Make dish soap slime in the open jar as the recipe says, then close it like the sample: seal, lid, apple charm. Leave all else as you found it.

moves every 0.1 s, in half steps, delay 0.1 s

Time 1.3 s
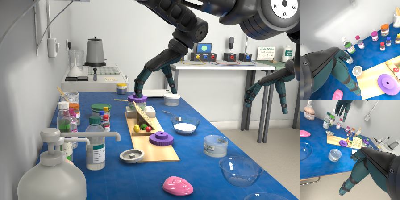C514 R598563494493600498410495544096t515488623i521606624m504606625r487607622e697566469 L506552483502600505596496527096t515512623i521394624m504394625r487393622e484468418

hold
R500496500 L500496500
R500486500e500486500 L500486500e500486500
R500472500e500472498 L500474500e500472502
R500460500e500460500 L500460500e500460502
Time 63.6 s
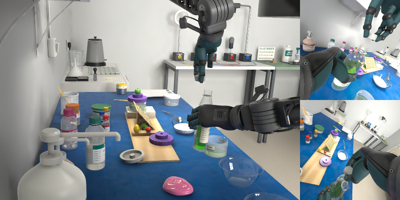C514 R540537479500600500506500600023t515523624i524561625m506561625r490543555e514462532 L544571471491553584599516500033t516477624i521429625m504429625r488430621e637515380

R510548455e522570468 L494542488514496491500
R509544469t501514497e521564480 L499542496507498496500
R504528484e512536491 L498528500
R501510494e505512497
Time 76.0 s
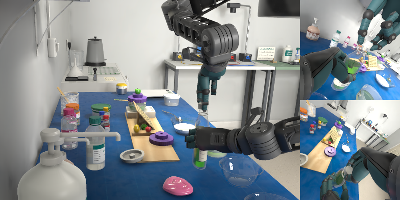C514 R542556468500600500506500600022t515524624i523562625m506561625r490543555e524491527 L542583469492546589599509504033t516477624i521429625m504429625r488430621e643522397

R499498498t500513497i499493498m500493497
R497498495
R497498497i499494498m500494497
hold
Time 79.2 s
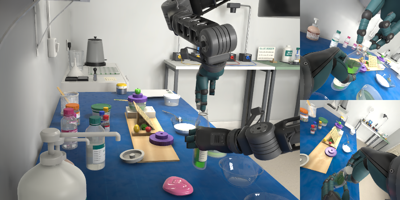C514 R540556468500600500506500600023t514523624i524561625m506561625r490543555e524490527 L542583469492546588599509504033t516477624i521429625m504429625r488430621e643522397

R500500502t502518496i499492497m500492497
hold
hold
R500502500t501516496m500493497
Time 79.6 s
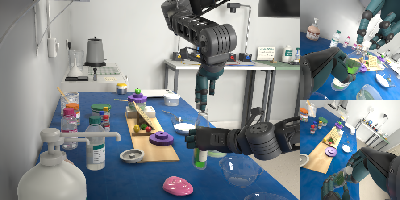C514 R540556468501600500506500600023t515523624i524561625m507561625r490543555e524490527 L542583469492546589599509504033t516477624i521429625m504429625r488430621e643522397

R500504500t501514497i499494499m500494498
Rt501516496i498493498m499493497
Rt501518496i498492498
R501500504i498491497m499492497
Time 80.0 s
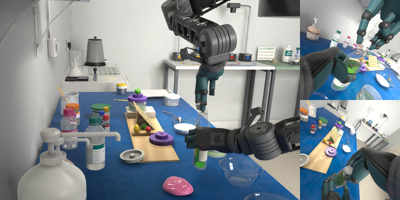C514 R540556468500600500506500600023t514523624i524561626m507561625r490543555e524490527 L542583469492546588599509504033t516477624i521429625m504429625r488430621e643522397

hold
R500502502
hold
R500504500
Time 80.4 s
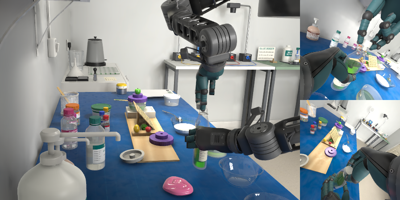C514 R540556468500600500506500600023t514523624i523561625m506561625r490543555e524490527 L542583469492546588599509504033t516477624i521429625m504429625r488430621e643522397

hold
R501502502
R501500504
hold
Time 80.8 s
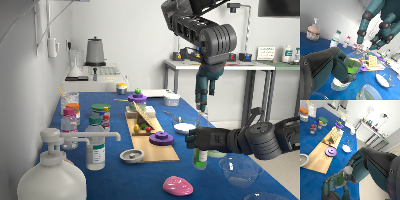C514 R540556468500600500506500600023t514523624i523561625m506561625r490543555e523490527 L542583469492546588599509504033t516477624i521429625m504429625r488430621e643522397

R500502502
R500504500
hold
R502504500
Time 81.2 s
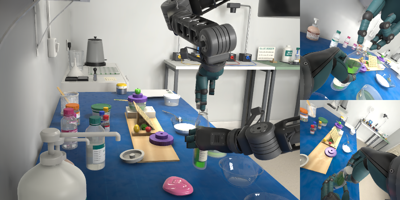C514 R540556469500600500506500600023t514523624i523561625m506561625r490543555e523490527 L542583469492546588599509504033t516477624i521429625m504429625r488430621e643522397

R503502503
R505500505
hold
R503498503
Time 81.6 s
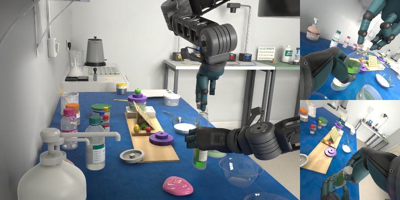C514 R541556469500600500506500600023t515523624i523561625m506561625r490543555e523491528 L542583469492546588599510504033t516477624i521429625m504429625r488430621e643522397

R504498501
R504500499
R505498497t500513497i499494498m500494498
hold
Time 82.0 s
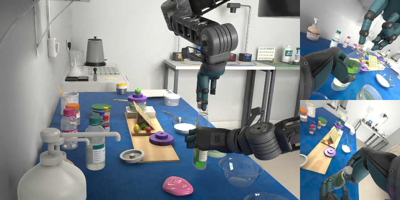C514 R542555469500600500506500600023t515523624i523561625m506561625r490543555e524491528 L542583469492546588599509505033t516477624i521429625m504429625r488430621e643522397

hold
R500502500
R500504500
Lt503465487i500518495m500513496
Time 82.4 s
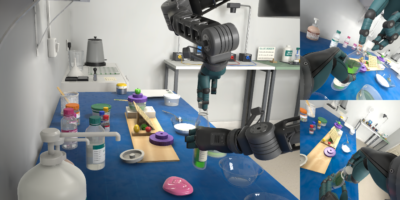C514 R542555469500600500506500600023t514523624i523562625m506561626r490543555e524491527 L542583469492546589599509504033t516477624i521429625m504429625r488430621e643522397

R500504500
hold
R500504500
R498504500t501515497i499493498m500493497
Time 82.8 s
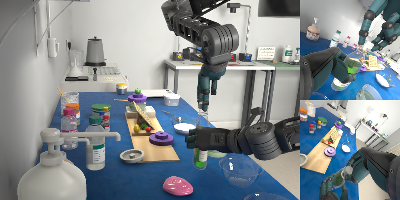C514 R542556469500600500506500600023t514523624i523562625m506561626r490543555e524491527 L542583469492546589599509504033t516477624i521429625m503429625r488430621e643522397

R498502500t501516496i499492497m500492496
R500498498t501518496i499491497m500491496
R502500499
R502502499t501515496i499493498m500493497
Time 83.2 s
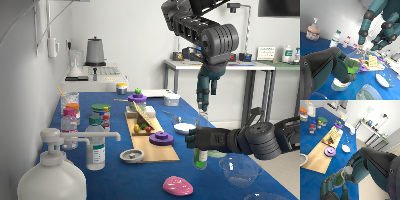C514 R542556469500600500506500600023t514523624i524561625m506561625r490543555e524491527 L542583469492546589599509504033t517477624i521429625m503429625r488431621e643522397

R500504500t501513497i499494498m500494497
R500504500
R500504500t501514497
R500504500t502516497i498493498m499492497
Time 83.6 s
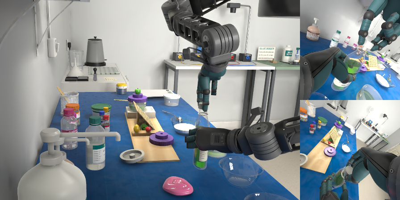C514 R542556468500600500506500600023t514523624i524561625m507561625r490543555e524491527 L542583469492546589599509504033t517477624i521429625m503429625r488431621e643522397

Rt502517496i498492498
Rt502518496m499491497
hold
Rm500491496
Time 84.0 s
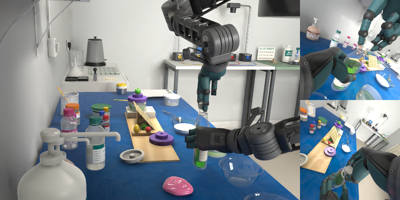C514 R542556468500600500506500600022t514524624i524562626m506561626r490543555e524491527 L542583469492546589599509504033t517477624i521429625m503429625r488431621e643522397

hold
R500502502 Lt501465487
R500502502500500502500
hold
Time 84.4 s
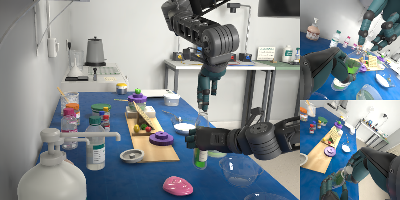C514 R542556469500600500506500600022t514524624i524562626m506561625r490543555e524491527 L542583469492546589599509504033t517477624i521429625m503429625r488431621e643522397

R493504503500500500500
R489502504
hold
R496504501500500500500
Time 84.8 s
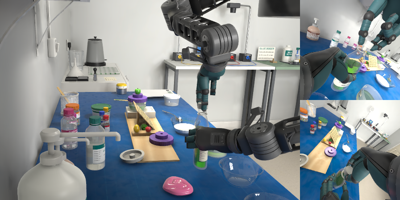C514 R541556469500600499506501600022t514524624i524561625m506561625r490543555e523490528 L542583469492546588599509505033t517476624i521428625m503429625r488431621e643522396

hold
hold
R500488500e495488497
R500476500e491478496
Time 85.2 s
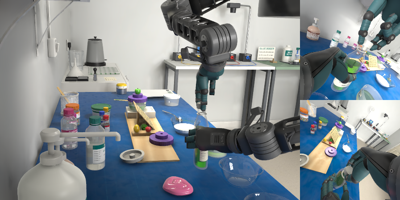C514 R541556469500600499506501600022t514524624i524562626m506561625r490543555e523490528 L542583469492546588599509504033t517476624i521428625m503429625r488431621e642522396

R500470498502500500500t502515497m500492497e489472493
R500472498t501513498i499493498m500493498e490474491
R500480498t501513497e493482494 Lt500465487
hold
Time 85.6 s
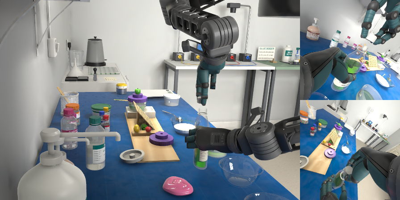C514 R541550468500600500506500600023t515523625i524561626m507561626r490543555e521485527 L542583469492546589599509504033t517476624i521428625m503429625r488431621e643523397

hold
hold
R500502500
R502506500
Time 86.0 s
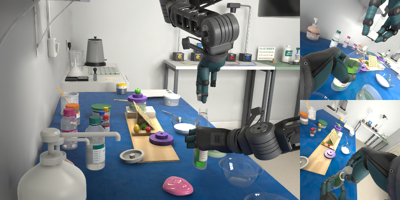C514 R541549468500600500506500600023t515523624i524561626m507561626r490543555e521485526 L542583469492546589599509504033t516476624i521428625m503429625r488431621e643522397

R502510500
R502510499
R500510498
R500512498e506514499
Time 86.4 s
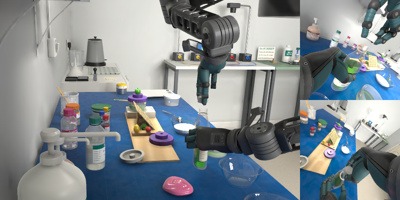C514 R541551468500600500506500600023t515523624i524561626m507561626r490543555e522486526 L542583469492546589599509504033t516476624i521428625m503429625r488431621e643522397

R502512499e508518502
R504512499
R502512500
R500510500
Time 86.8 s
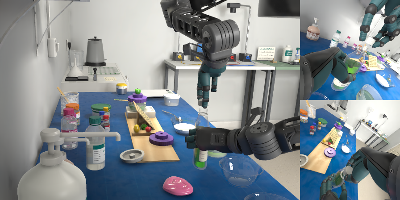C514 R542554468500600500506500600023t515523624i524561626m507561626r490543555e523488526 L542583469492546588599509504033t516476624i521428625m503429625r488431621e643522397

R500510500
R502510499
R500508500
R500508500
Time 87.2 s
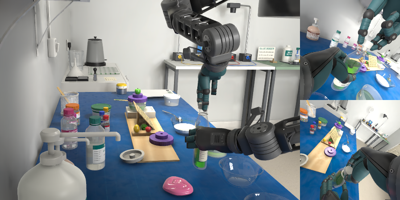C514 R542556468500600500506500600023t515523624i524562626m507561626r490543555e523489526 L542583469492546589599509504033t516476624i521428625m503429625r488431621e643522397

R500510500t501515497m499492496e507516504
R500500500t502516496i498492497e500500500
Rt502517496m499491495
Rm500491496
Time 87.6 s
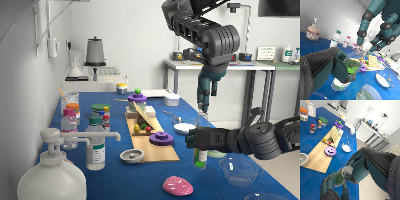C514 R542556468500600500506500600023t515523624i523562625m506561625r490543555e523489526 L542583469492546589599509504033t516476624i521428625m503429625r488430621e643522397

hold
Rt501517496m500492497
R500498500 L500498500
Rt500514497i499494498m500494497
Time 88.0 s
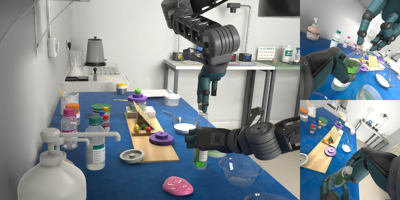C514 R542556468500600500506500600023t515523624i523562625m506560625r490543555e523489526 L542583469492546588599509504033t516476624i521428625m503429625r488430621e643522397

R500500500t500513497
R500502500
R500504500
R500504500
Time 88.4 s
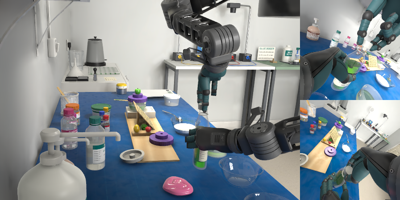C514 R542556468500600500506500600023t515523624i523562625m507561625r490543555e523489526 L542583469492546588599509504033t516476624i521428625m503429625r487430621e643522397

hold
R500502500
R500504500
R500504500
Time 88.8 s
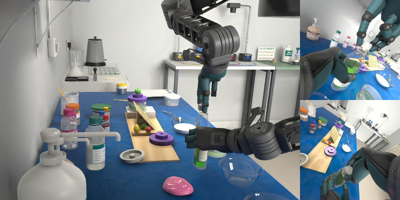C514 R542557468500600500506500600023t515523624i523562625m507561625r490543555e523489526 L542583469492546588599509504033t516476624i521428625m503429625r487430621e643522397

R500504500
hold
R500502500
R500502500
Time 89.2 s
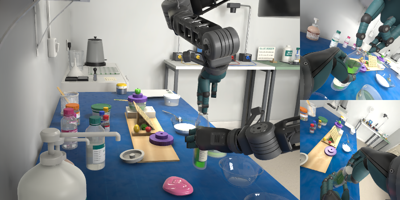C514 R542558468500600500506500600023t515523624i523562625m507561625r490543555e524490526 L542583469492546588599509504033t516476624i521428625m503429625r487430621e643522397

R500504500
R500504500
Rt499514497m499494498
R500504500
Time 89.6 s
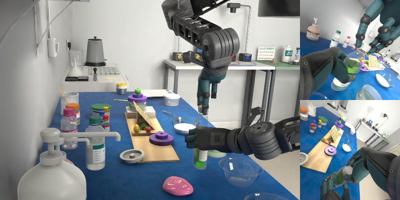C514 R542558468500600500506500600023t515523624i523561625m507561625r490543555e524490526 L542583469492546588599509504033t516476624i521428625m503429625r487430621e643522397

hold
R500502500t500516496m500493497
Rt500518496i499493498m500492497
R500498502
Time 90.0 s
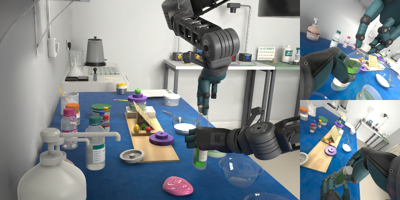C514 R542558468500600500506500600023t514523624i523561625m506561625r490543555e524490526 L542583469492546588599509504033t516476624i521428625m503429625r487430621e643522397

R500498500
Rt500516496m500493497
R498498501t500513497i500494498m500494497
hold
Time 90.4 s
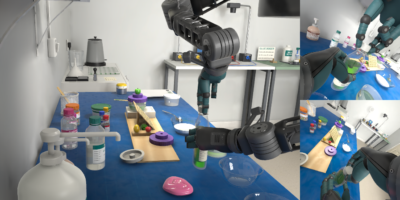C514 R542558468500600500506500600023t514523624i523562625m506561625r490543555e524490526 L542583469492546588599509505033t516476624i521428625m503429625r487430621e643522397

hold
R500502500i499495499
hold
R500504500
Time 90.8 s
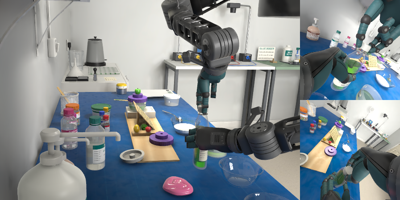C514 R542558468500600500506500600023t514523624i524562625m507561625r490543555e524490526 L542583469492546588599509505033t516476624i521428625m503429625r487430621e643522396

hold
Rt500514497i499494498
R502502500t500516497i499493498m499493498 Lt501466488m502514495
R504500501t501517496m499492497
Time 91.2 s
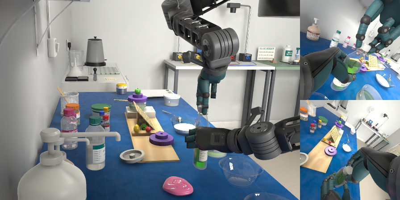C514 R542558468500600500506500600023t514523624i524561625m507561625r490543555e524490526 L542583469492546588599509505033t516476624i521428625m503429625r487430621e643522396

R506500501t501518496i498493498
R502500500i498492498
R500498498t500513497i499495498m500494498
R499498496
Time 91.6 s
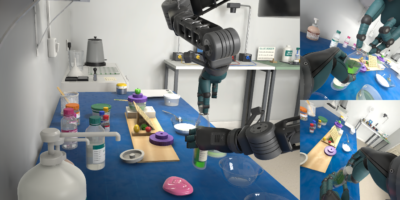C514 R542558468500600500506500600023t514523624i524561626m506561625r490543555e524490526 L542583469492546588599509504033t516477624i521429625m504429625r488430621e643522397

R499500498
R498502500
hold
R500504500
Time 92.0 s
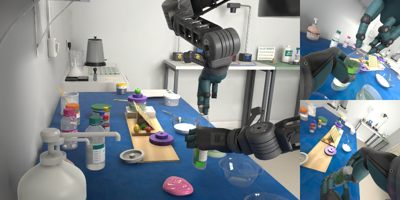C514 R542558468500600500506500600023t514523624i524562625m506561625r490543555e524490525 L542583469492546588599509505033t516477624i521429625m504429625r488430621e643522397

hold
Rt501514497i499494499m500493497
Rt501516496i499493498m500492497
R500500500t501517496i498492498 Lt502465487
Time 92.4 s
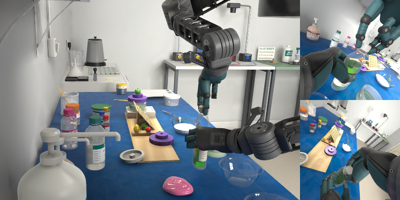C514 R542558468500600500506500600023t514523624i524562625m506561625r490543555e524490525 L542583469492546588599509505033t516477624i521429625m504429625r488430621e643522397

R498500500t501518496m500491497
R496500499
R496498499t501513497i499494498m500494497
R496498499
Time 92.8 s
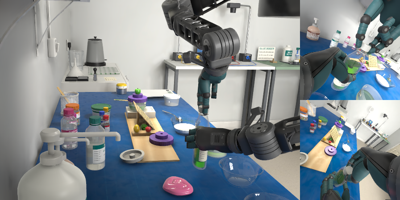C514 R542558468500600500506500600023t514523624i523561625m507561625r490543555e524490525 L542583469492546588599509505033t516477624i521429625m504429625r488430621e643522397

hold
R498502500
hold
R500504500
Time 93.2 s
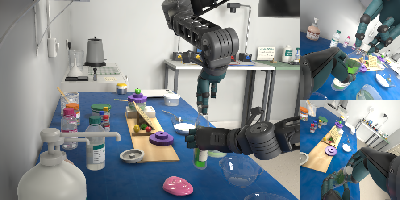C514 R542558468500600500506500600023t514523624i523561625m507561625r490543555e524490525 L542583469492546588599509504033t516477624i521429625m504429625r488431621e643522396

R500504500
Rt501514497
Rt501516496m499493497
R500500502t501518496i499493498m499492498
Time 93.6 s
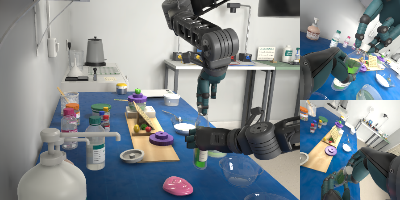C514 R542558468500600500506500600023t514523624i523561625m507561625r490543555e524490525 L542583469492546589599509504033t516477624i521429625m504429625r488431621e643522396

R497498503i499492498m500492497
hold
R500498502t501513497i499494498m500493497
R503498503
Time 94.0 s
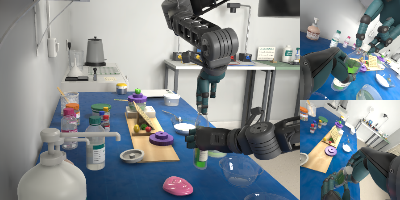C514 R541558468500600500506500600023t514523624i524561625m507561625r490543555e524490526 L542583469492546589599509505033t517477624i521428625m504429625r488431621e643522396

R501500502m499494498
hold
R500504500
R500504500
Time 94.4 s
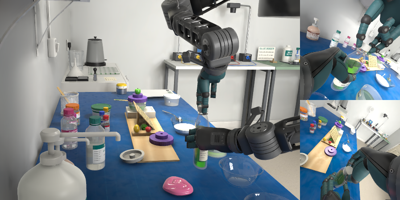C514 R542558468500600500506500600023t514523624i524561625m506561625r490543555e524490526 L542583469492546588599509504033t517477624i521429625m504429625r488431621e643522396

R500504500
Rt502515496m500493497
R502502500t502517496i499493498m500492497
R503500503t502519496
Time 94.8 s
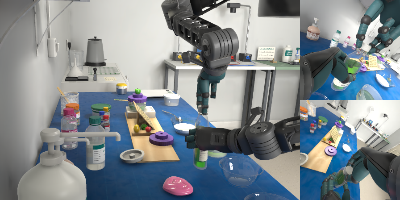C514 R542558468500600500506500600023t514523624i523561625m506561625r490543555e524490526 L542583469492546588599509504033t517477624i521429625m504429625r488431621e643522396

hold
R502498500i499492498
R502498500
R502498499t501515496i499493498
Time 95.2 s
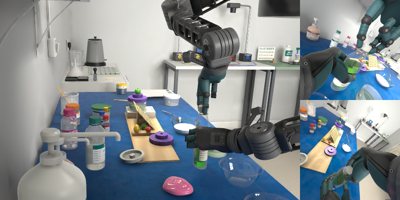C514 R542558469500600500506500600023t514524624i524562625m506561625r490543555e524490526 L542583469492546588599509504033t516477624i521429625m504429625r488431621e643522397

R502496499t501513497i499494498m500493497
R503496497
Rt501514497
R500502498t501516496i498493498m500492497
